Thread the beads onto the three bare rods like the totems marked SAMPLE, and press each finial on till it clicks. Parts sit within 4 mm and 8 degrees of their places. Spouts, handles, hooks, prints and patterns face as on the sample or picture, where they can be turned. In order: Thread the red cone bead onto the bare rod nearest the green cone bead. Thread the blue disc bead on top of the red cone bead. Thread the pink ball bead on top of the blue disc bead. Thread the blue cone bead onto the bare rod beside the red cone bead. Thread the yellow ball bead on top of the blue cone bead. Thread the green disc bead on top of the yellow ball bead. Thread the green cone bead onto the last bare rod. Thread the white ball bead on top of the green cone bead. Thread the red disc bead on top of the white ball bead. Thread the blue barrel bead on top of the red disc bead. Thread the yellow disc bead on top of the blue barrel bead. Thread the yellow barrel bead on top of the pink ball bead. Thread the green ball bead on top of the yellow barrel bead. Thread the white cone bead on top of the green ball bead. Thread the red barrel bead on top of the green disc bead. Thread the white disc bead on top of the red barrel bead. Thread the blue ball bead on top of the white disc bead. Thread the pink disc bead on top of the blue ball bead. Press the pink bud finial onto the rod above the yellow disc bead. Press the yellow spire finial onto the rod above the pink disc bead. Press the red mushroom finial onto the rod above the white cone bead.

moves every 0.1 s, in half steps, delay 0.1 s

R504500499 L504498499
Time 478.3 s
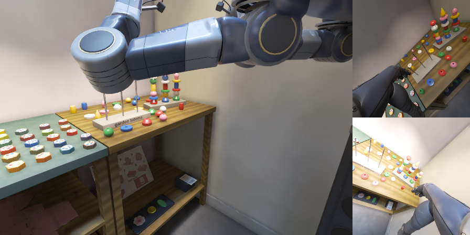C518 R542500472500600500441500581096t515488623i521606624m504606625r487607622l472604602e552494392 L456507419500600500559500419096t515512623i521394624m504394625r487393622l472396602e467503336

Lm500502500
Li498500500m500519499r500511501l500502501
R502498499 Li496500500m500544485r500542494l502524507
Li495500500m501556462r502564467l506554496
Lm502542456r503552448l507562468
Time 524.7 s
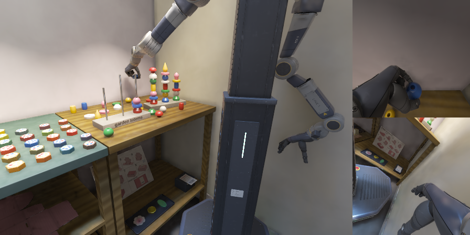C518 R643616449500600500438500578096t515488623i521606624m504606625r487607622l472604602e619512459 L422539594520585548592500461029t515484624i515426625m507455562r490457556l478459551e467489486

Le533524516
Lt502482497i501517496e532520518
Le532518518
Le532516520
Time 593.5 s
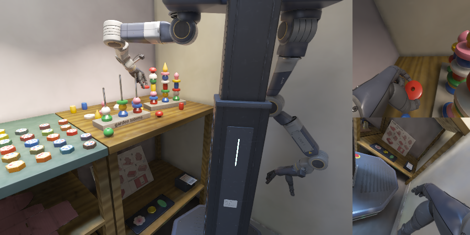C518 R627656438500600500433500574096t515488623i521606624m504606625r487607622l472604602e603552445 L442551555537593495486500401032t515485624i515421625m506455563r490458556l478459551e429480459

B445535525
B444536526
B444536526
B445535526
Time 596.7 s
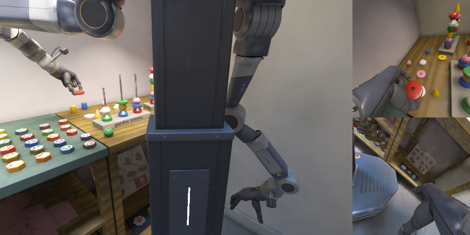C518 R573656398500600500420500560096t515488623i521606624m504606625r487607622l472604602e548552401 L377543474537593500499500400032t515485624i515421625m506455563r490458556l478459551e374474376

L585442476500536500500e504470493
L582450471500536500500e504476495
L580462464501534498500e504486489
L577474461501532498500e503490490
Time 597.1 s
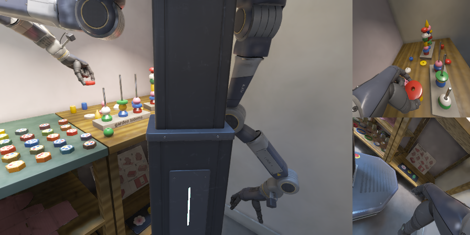C518 R573656398500600500420500560096t515488623i521606624m504606625r487607622l472604602e548552401 L395530469535593491474500403032t515485624i515421625m506455563r490457556l478458551e375466374

L574488458498528499500e503494490
L568500456498526499500e502498486
L553508462500520500500e502502488
L536508471501512498500e502502488
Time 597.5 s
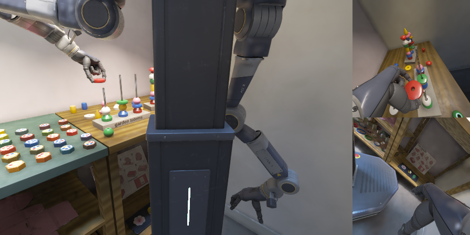C518 R573656398500600500420500560096t515488623i521606624m504606625r487607622l472604602e548552401 L411527459533593483453500412032t515485624i515421625m506455563r490457556l478458551e376465371

L520504483e501502496
Le501500498
hold
hold
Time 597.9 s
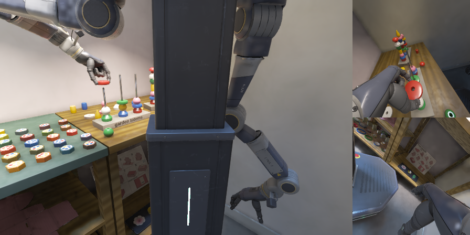C518 R573656398500600500420500560096t515488623i521606624m504606625r487607622l472604602e548552401 L415529455532593481449500414032t515485624i515421625m506455563r490457556l478458551e376465369

L500508500
L499520502
L502526501
L501530498
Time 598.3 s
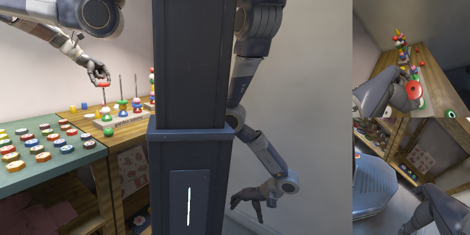C518 R573656398500600500420500560096t515488623i521606624m504606625r487607622l472604602e548552401 L415532456533593481449500414032t515485624i515421625m506455563r490457556l478458551e376467370

L501542498
L502556499e495528509
L502570499e496534513
L501576498e493542515
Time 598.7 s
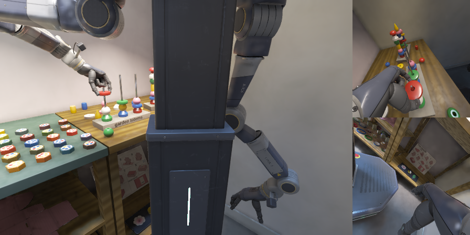C518 R573656398500600500420500560096t515488623i521606624m504606625r487607622l472604602e548552401 L415543456533593481449500414032t515485624i515421625m506455563r490457556l478458551e375472371

L501562498
L502540499
L503518497
hold
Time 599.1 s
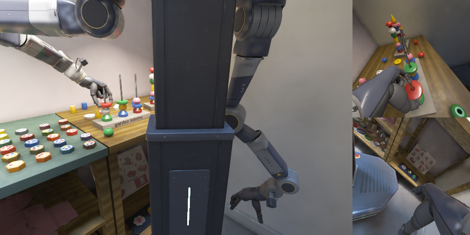C518 R573656398500600500420500560096t515488623i521606624m504606625r487607622l472604602e548552401 L415555456533593481449500414032t515485624i515421625m506455563r490457556l478458551e375480374

hold
hold
hold
Le503524490
L502498499e508556480
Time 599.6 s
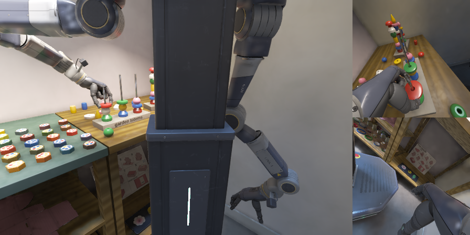C518 R573656398500600500420500560096t515488623i521606624m504606625r487607622l472604602e548552401 L415555456532593481449500414032t516485624i515421625m506455563r490457556l478458551e375481373

Le513570479
Le518574482
Le521572487
Le526574491
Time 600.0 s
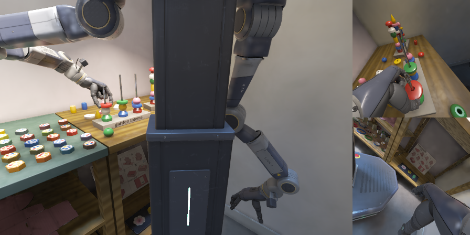C518 R573656398500600500420500560096t515488623i521606624m504606625r487607622l472604602e548552401 L415555456533593481449501414032t516485624i515421625m506455563r490457556l478458551e377495369

Le528574496
Le531570501
Le520544502
hold
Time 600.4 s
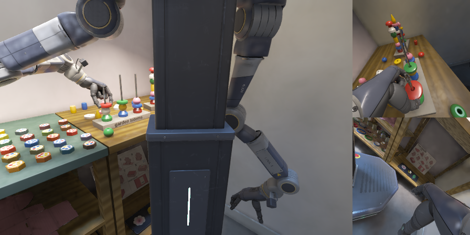C518 R573656398500600500420500560096t515488623i521606624m504606625r487607622l472604602e548552401 L415555456533593481449500414032t516485624i515421625m506455563r490457556l478458551e383511368

hold
Lt501483497i502518497
L501500498t500492499i500509499
Lt500501500i500499500
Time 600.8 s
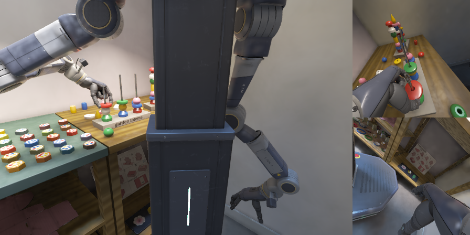C518 R573656398500600500420500560096t515488623i521606624m504606625r487607622l472604602e548552401 L415555456532593481449500414032t516485624i515421625m506455563r490457556l478458551e384512368

L502500499t500502500i500498500
L500500500t500502500i500497500
L488490505t500503500i500496500
L472478510500498500500t500508500i500492500m500501503r500501502l500501502
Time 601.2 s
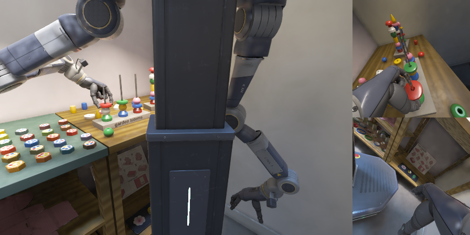C518 R573656398500600500420500560096t515488623i521606624m504606625r487607622l472604602e548552401 L415555456533593481449500414036t515488624i515418625m506455563r490457556l478458551e384512368

L455472518500486500500m500500506r500501504l500501503
L445466523501474498500i500496500m500500506l501502506
L444464525501466498500m500500506r500501506l501501503
L446468525499462498500m500501505r500500504
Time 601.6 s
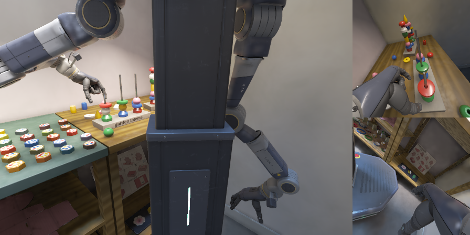C518 R573656398500600500420500560096t515488623i521606624m504606625r487607622l472604602e548552401 L404549461536592485461501408047t516495624i515411625m506456569r490458560l478460555e383510370

L448470526499462498500m500501504r500500503l500500502e493482496
L453470525501462498500r500500502l500500503e493480496
L458474527501462498500r500500502l500500502e495484496
L460476528501462498500l500500502e494486498
